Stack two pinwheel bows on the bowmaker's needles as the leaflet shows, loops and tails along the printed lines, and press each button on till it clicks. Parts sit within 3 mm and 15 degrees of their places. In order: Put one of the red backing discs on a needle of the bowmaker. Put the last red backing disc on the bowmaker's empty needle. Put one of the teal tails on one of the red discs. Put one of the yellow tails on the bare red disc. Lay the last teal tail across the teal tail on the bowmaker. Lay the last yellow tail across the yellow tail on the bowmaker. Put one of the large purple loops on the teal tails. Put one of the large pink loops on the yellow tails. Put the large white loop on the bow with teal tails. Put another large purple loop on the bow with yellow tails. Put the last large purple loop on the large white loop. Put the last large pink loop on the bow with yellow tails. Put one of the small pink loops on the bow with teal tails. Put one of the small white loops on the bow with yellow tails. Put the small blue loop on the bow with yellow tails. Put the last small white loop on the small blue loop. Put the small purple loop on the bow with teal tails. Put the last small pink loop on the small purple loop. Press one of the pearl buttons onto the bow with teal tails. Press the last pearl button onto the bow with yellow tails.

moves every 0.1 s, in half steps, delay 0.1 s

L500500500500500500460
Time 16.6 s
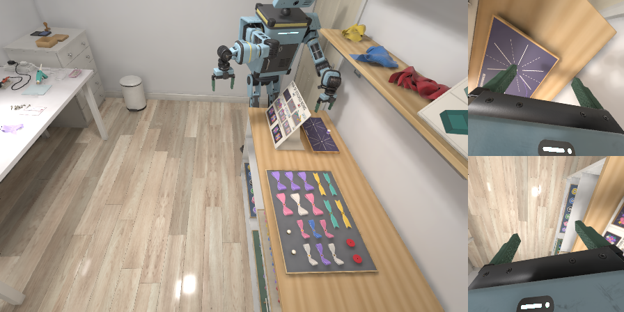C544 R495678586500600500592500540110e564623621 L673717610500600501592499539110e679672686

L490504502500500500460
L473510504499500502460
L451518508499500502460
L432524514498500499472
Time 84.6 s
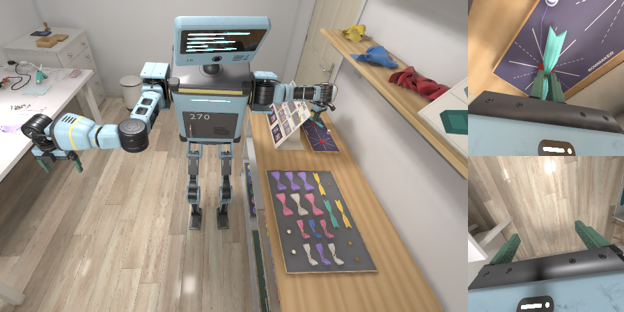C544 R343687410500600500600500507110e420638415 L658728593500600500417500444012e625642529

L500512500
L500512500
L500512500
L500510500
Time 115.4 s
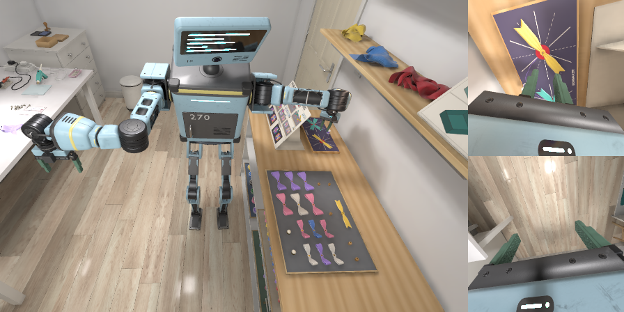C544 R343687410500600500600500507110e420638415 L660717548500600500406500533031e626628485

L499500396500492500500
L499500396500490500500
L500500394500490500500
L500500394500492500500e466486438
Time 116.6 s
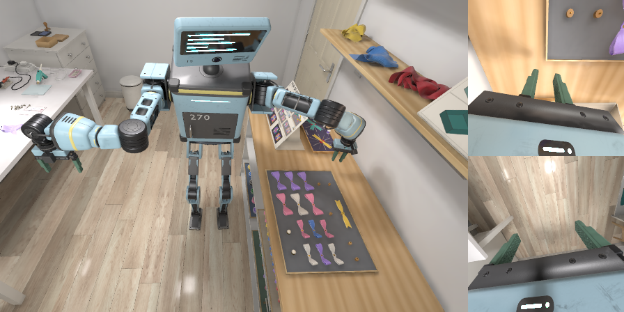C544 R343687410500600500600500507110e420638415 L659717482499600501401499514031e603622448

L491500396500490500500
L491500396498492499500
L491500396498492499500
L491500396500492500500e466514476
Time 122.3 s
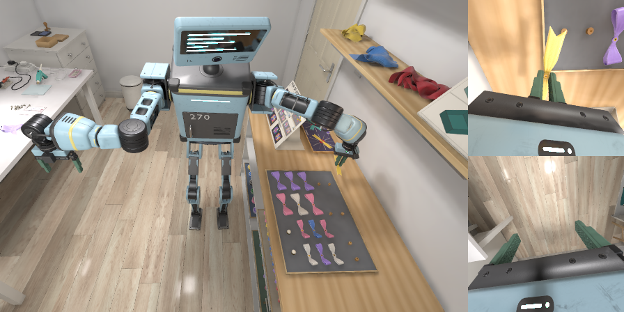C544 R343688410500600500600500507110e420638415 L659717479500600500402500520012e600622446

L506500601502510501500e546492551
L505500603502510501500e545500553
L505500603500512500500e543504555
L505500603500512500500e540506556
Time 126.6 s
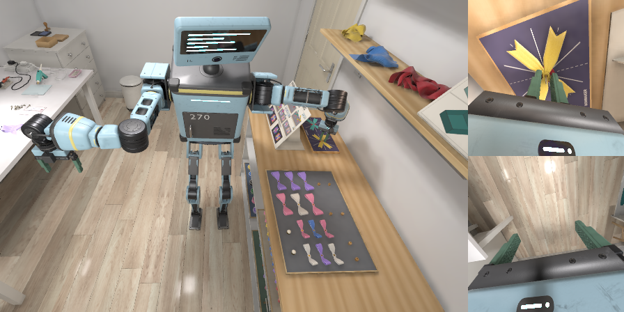C544 R343687410500600500600500507110e420638415 L661733547499600500410499543019e628633494

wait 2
L500480500
L500460500
L501446496
L501442490500500500511
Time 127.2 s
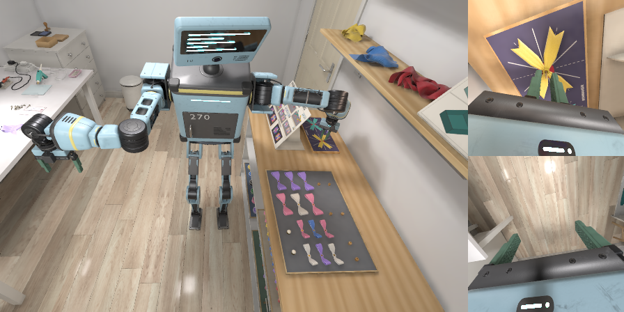C544 R343687410500600500600500507110e420638415 L661727547499600500410499543019e627631492

L499450466500496500500e489476458
L500464437500490500500e483472446
L498478411500486500500e474472432
L494490399500484500500e469476428
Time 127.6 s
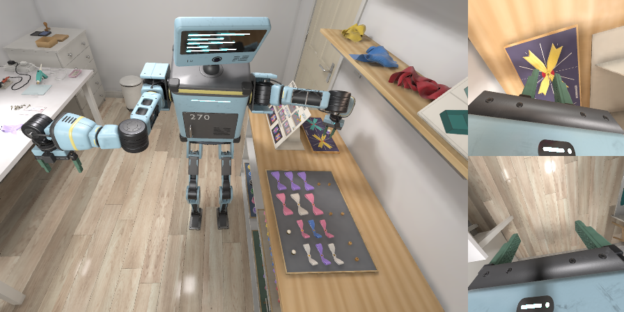C544 R343687410500600500600500507110e420638415 L661717537500600500408500539030e624626482

L489496395500482500500
L483500395499480502500
L474500396499480502500
L467500398500480500500e450482430
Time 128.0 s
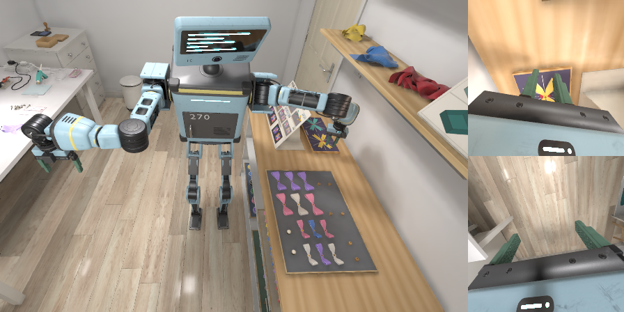C544 R343687410500600500600500507110e420638415 L658717514500600500403500525030e617622466

L459500402500480500500e446478435
L454500404500478500500e440480435
L447500408500478500500e434480438
L441500412499478502500e433480443
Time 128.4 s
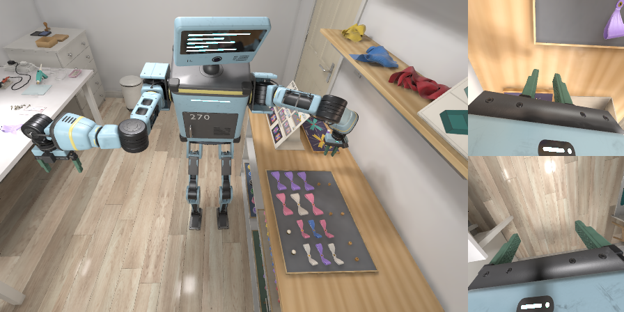C544 R343688410500600500600500507110e420638415 L648717490500600500400500507030e601617447

L433498416499480502500e429478448
L430500421502480501500e424482451
L424500426500480500500
L420502431500482500500
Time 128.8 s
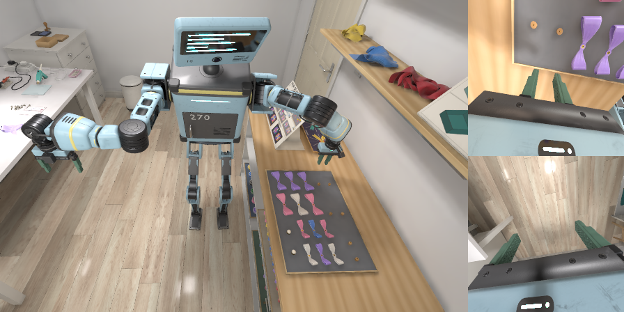C544 R343687410500600500600500507110e420638415 L635717474500600500400500493030e589614439

L421514440499484502500
L428528450499484502500
L448544466500486500500
L470554482500490500500e495528490
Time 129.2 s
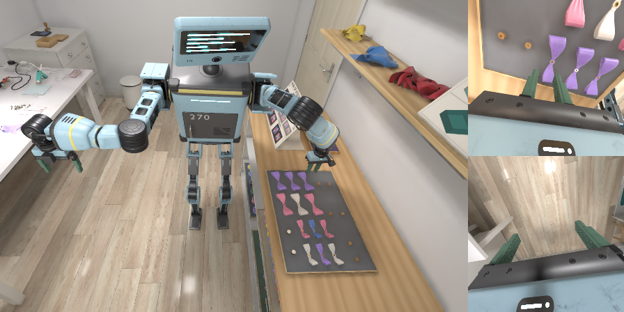C544 R343688410500600500600500507110e420638415 L618722461500600500402500479030e571614431

L487546494
L496532499499498502500
hold
L500504500
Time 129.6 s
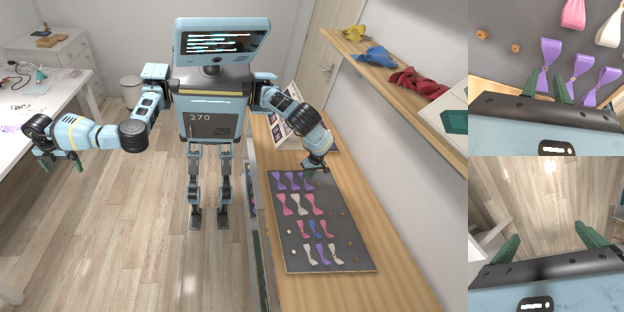C544 R344687410500600500600500507110e420638415 L616730460499600500403499477030e573618430

hold
hold
hold
L502510501
L502522501
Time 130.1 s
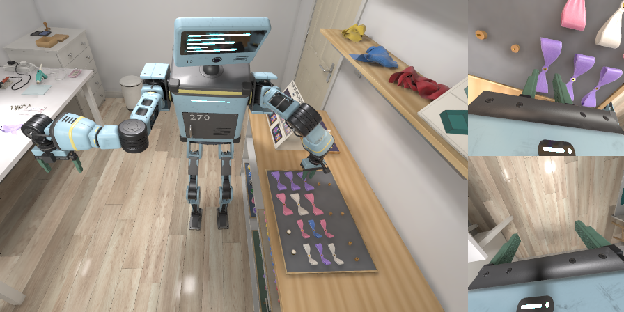C544 R343687410500600500600500507110e420638415 L616731460499600500403499477030e573619430

L502530501
L502532501
L500526500
L498516499
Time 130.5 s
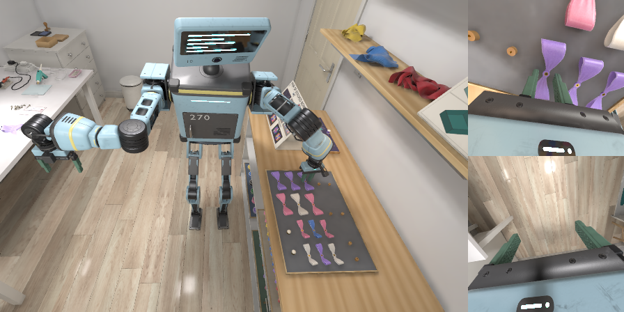C544 R343687410500600500600500507110e420638415 L616737460499600500403499477030e575623430

L500508500
L500504500
hold
hold
L500502500500500500471
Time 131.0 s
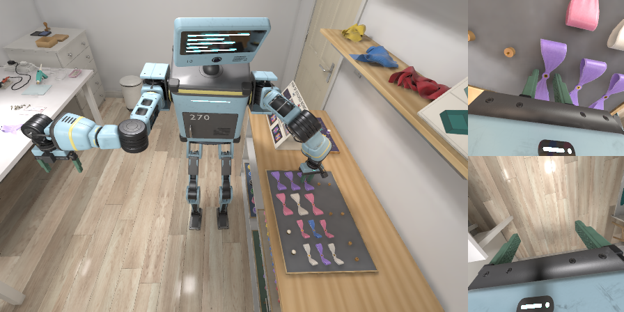C544 R343687410500600500600500507110e420638415 L616738460499600500403499477030e575625429

hold
hold
hold
hold
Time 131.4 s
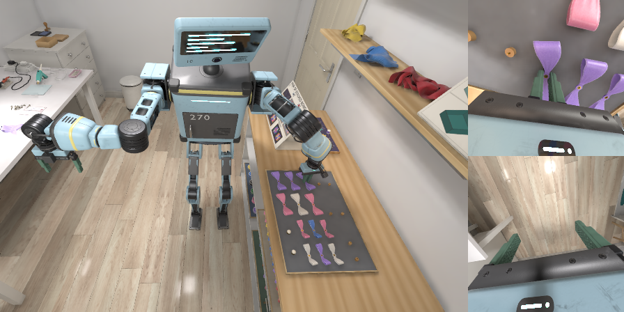C544 R343688410500600500600500507110e420638415 L616738460500600500403500477012e575625429

hold
L498484499
L500462500
L506438502
L510424508
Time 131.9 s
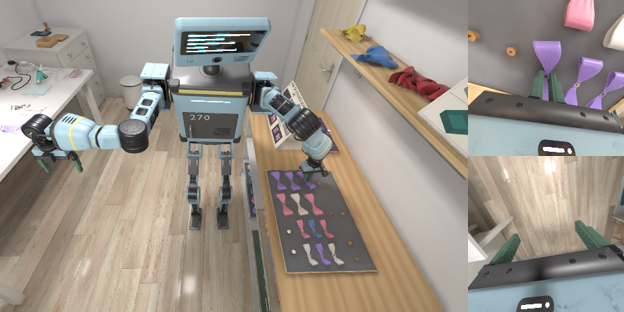C544 R344687410500600500600500507110e420638415 L616734460500600500403499477011e574622430

L528428522502502501500e507446517
L549444538502504501500e532464524
L566466554500504500500e556494527
L575484565500506500500e568510529
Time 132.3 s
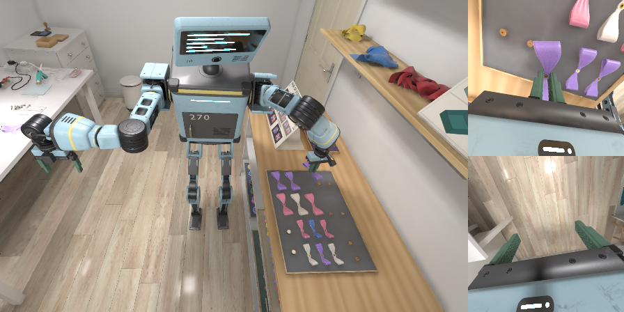C544 R343687410500600500600500507110e420638415 L622719465499600500402499478011e576611433

L577496572500506500500e578520537
L576498574500506500500e575520540
L570500579501506498500e576522549
L567502584501506498500
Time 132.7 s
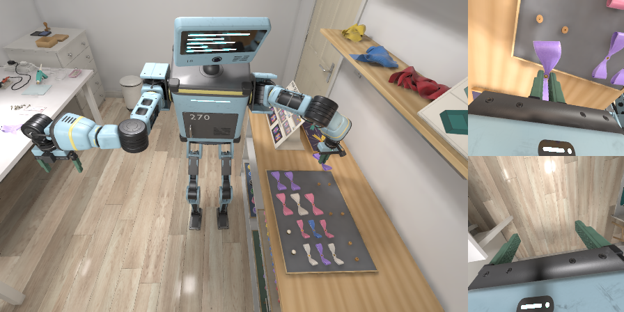C544 R343687410500600500600500507110e420638415 L641717482499600500401499483011e596616443

L562500586499504497500
L557500587498506499500
L553500592500506500500
L548500594500506500500e555520567
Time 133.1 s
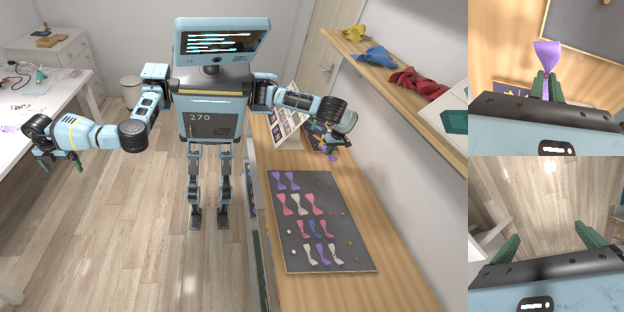C544 R343687410500600500600500507110e420638415 L652717499499600500401499487011e607620453

L541500596501506498500e552514572
L536500599501506498500
L529500601500506500500
L525500601500508500500
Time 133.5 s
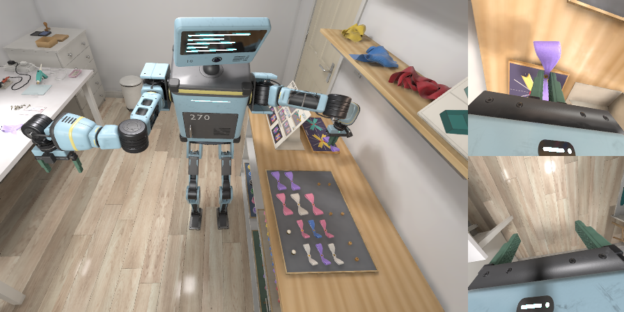C544 R343688410500600500600500507110e420638415 L661717520499600500400499492011e619624468

L518500603501506498500
L511500605501506498500
L505500605500506500500
L500500606500506500500
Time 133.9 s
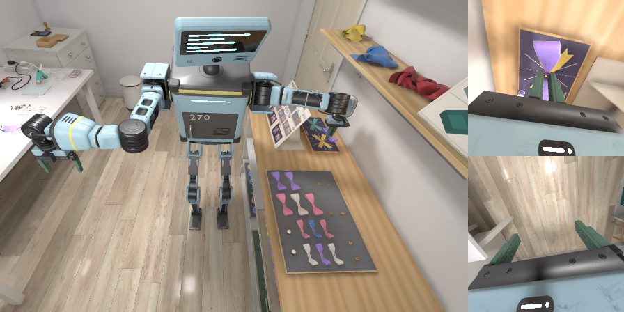C544 R343687410500600500600500507110e420638415 L665717546499600500400499498011e627631490

L496500606501506498500
L490500604501506498500
L486500605500506500500
L480500603500504500500
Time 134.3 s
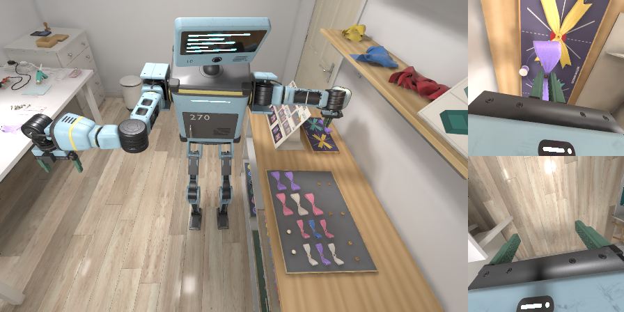C544 R343687410500600500600500507110e420638415 L664717569499600500400499502011e629636508

L478504596501504498500
L479510586501504498500
L483518564
L489526539500502500500
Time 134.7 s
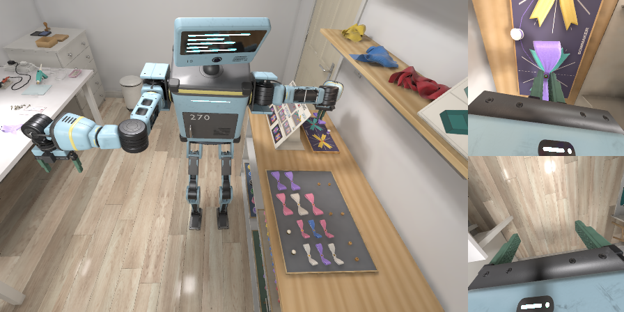C544 R343687410500600500600500507110e420638415 L660718587500600500400500505011e628639521

L495528515
L499524504
hold
L500504500
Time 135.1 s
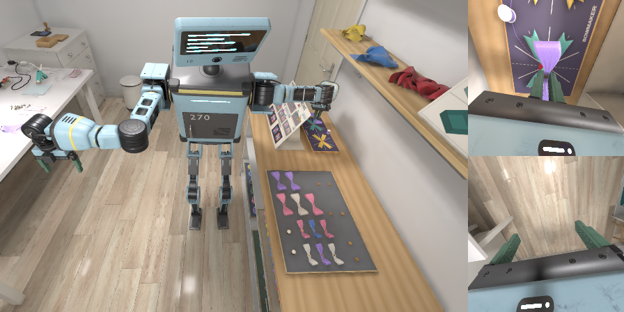C544 R343687410500600500600500507110e420638415 L658724592499600500400499506011e626642527

hold
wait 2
L500502500
L499506502
L497508501
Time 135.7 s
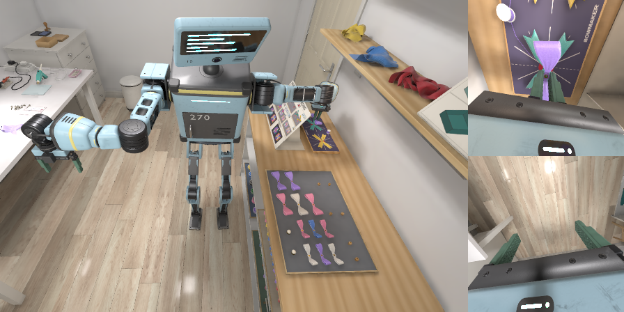C544 R343687410500600500600500507110e420638415 L658725593499600500400499506011e626642528

L498510499
L500512500
L500512500
L500510500
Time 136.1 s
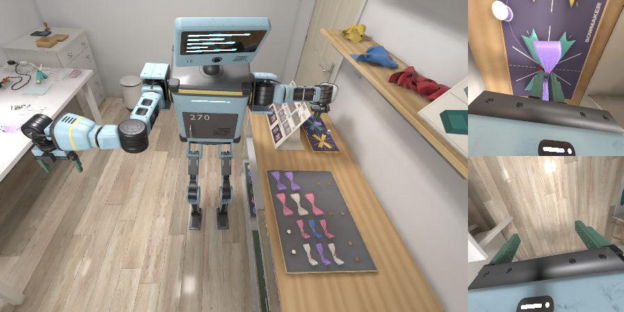C544 R343687410500600500600500507110e420638415 L658727593499600500400499506011e626643529

L500510500
L500512500
L500512500
L500510500
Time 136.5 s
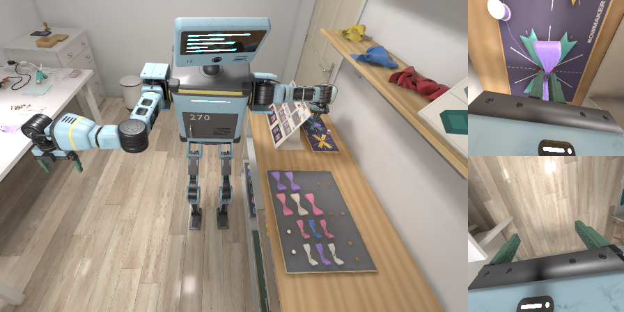C544 R343687410500600500600500507110e420638415 L658729593499600500400499506011e625643529

L500510500
L500512500
L500510500
L500506500
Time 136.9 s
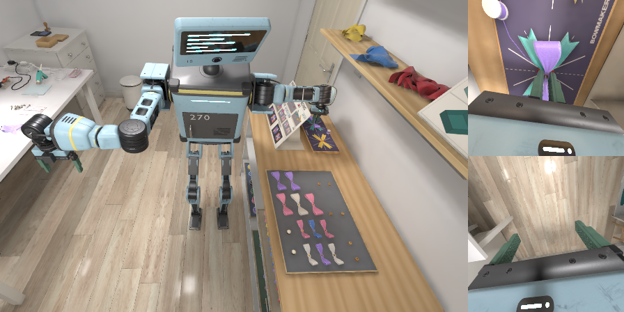C544 R343687410500600500600500507110e420638415 L658732593499600500400499506011e625645531

hold
hold
L500500500500500500510
L500500500500500500506
hold
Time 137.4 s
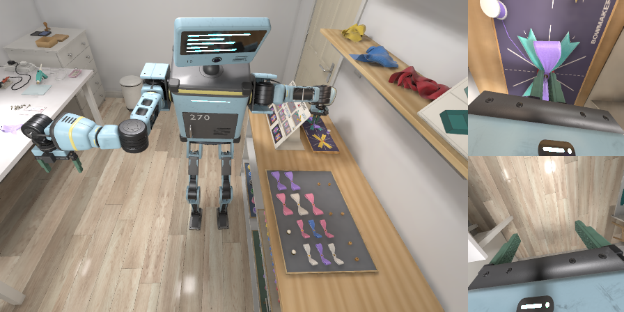C544 R343687410500600500600500507110e420638415 L658732593499600500400499506022e625645531

hold
hold
hold
L500482500
L501464498
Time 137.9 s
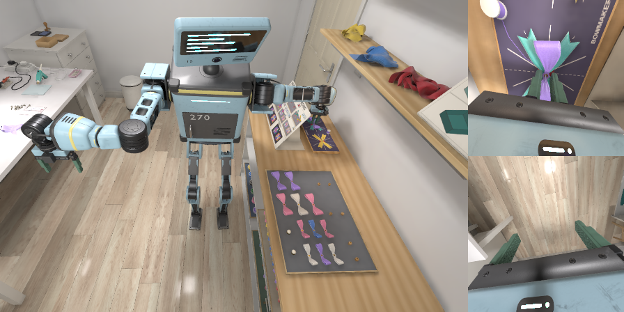C544 R343687410500600500600500507110e420638415 L658731593499600500400499506017e625644530

L502450494
L502444488500500500513
L506452464
L511466436500498500500
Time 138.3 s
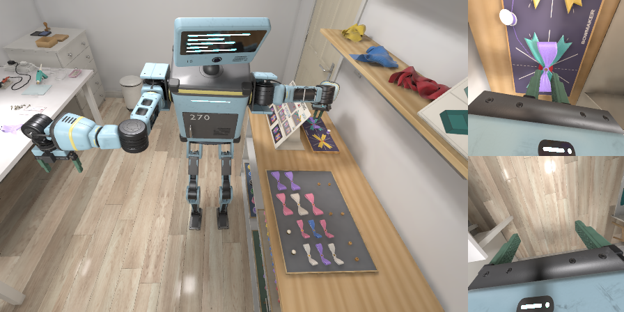C544 R343687410500600500600500507110e420638415 L658720589500600500400500506030e627640522

L515482412500496500500
L514492401499496502500
L512498396499496502500
L509500398500496500500
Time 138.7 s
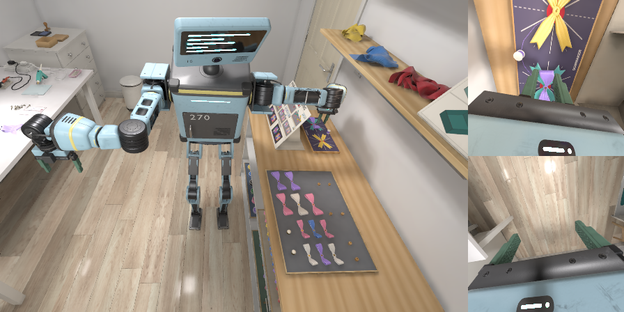C544 R343687410500600500600500507110e420638415 L662717568500600500400500503030e629635504

L506500396500496500500
L504500396499496502500
L502500395499496502500e481470424
L499500396500494500500
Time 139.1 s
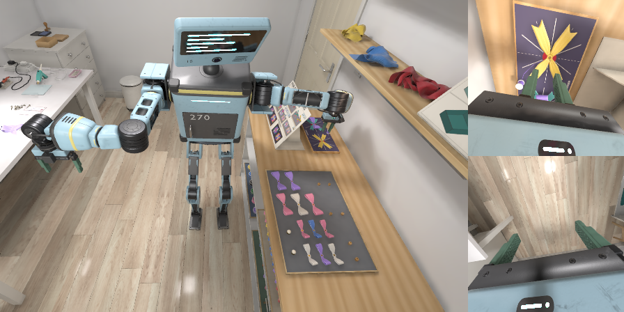C544 R343687410500600500600500507110e420638415 L663717545500600500400500500030e626629486

L495500397500494500500
L491500396500496500500
L488500397500496500500
L486500398499494502500
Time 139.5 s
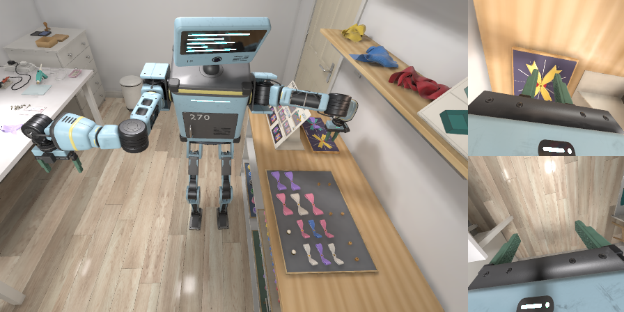C544 R343687410500600500600500507110e420638415 L661717522500600500400500496030e619625469

L483500399499494502500e459480435
L480500398500496500500e455478438
L478500397500494500500
L475500399500494500500
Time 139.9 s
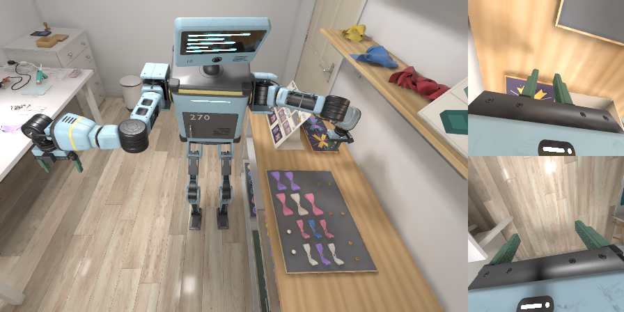C544 R343687410500600500600500507110e420638415 L658717503500600500400500492030e612622459

L470500401500494500500
L468500402e442488447
L466500402499496502500e444488454
L463500403499494502500e439492454
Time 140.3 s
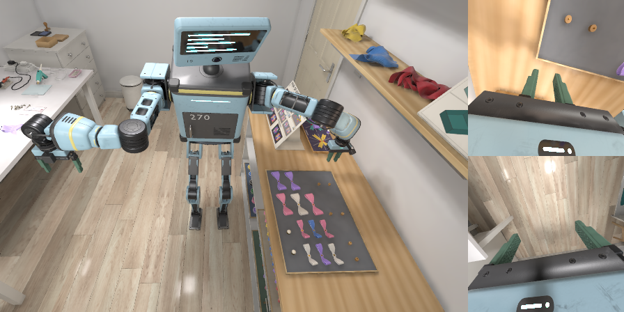C544 R343687410500600500600500507110e420638415 L651717481500600501401500488030e600620445

L460500406500494500500e435496455
L456500405500496500500e432496458
L454500406500496500500e436494466
L450500409500494500500
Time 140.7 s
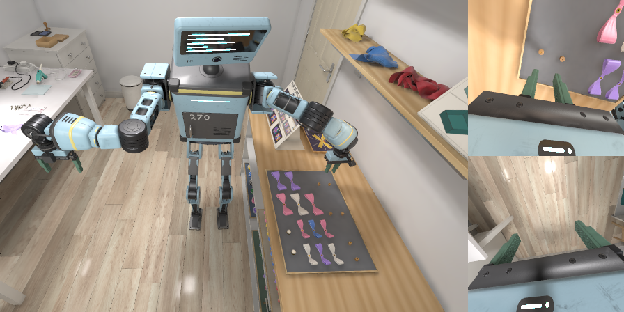C544 R343687410500600500600500507110e420638415 L642717460500600501401500484030e586618436

L450500411
L448502411500496500500
L443502411500496500500e436502478
L442504415499496502500
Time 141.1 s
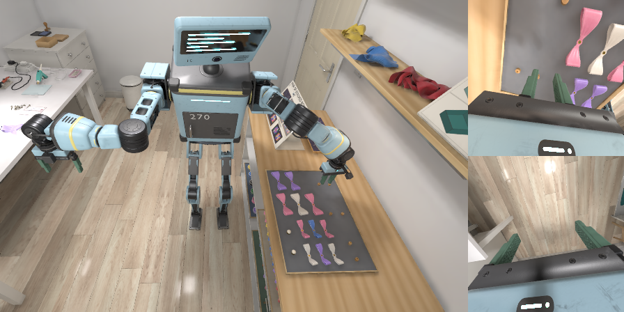C544 R343688410500600500600500507110e420638415 L629718438500600501402500480030e566618428

L448516423497496501500
L453530433498496499500
L468546457
L484550480500498500500e497532495
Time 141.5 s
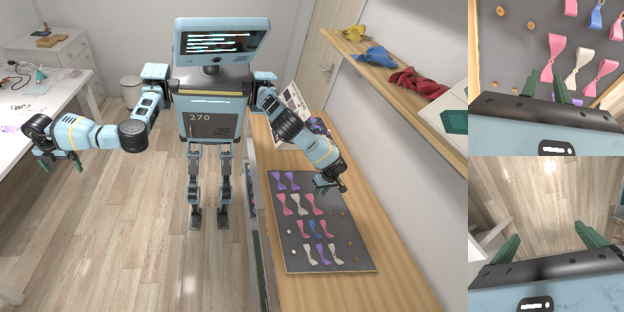C544 R343687410500600500600500507110e420638415 L620722424500600500403500478030e558621425

L494542492e509524499
L499526497
L500512500
L499504502
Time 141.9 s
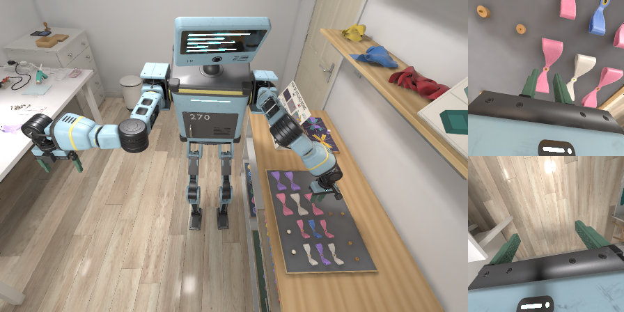C544 R343687410500600500600500507110e420638415 L619730423500600500403500477030e558627425

hold
hold
hold
L500510500
L500520500e497526497
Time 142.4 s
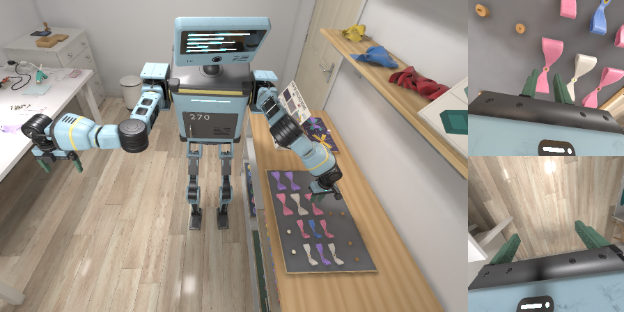C544 R343687410500600500600500507110e420638415 L619730423500600500403500477030e558627425

L499528502e491540495
L500530500e494534498
L500524500
L500514500
